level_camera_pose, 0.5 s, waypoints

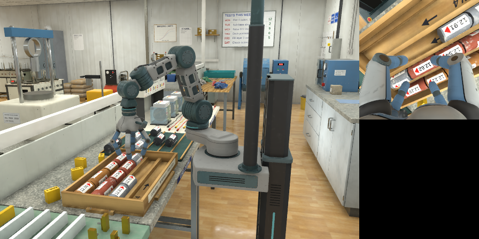R -208 426 1177, 0 100 -1, -100 0 -1, 78, tips 0 -48 157, 49 0 157, 0 49 157, -48 0 157. Base. Camera 537, 0 24 97, 100 1 0
R448606544500600499400500499078t500500500i500500500m500500500r500500500 B500500500

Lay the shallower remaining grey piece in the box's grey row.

R446607582500600499415500552079i500500501
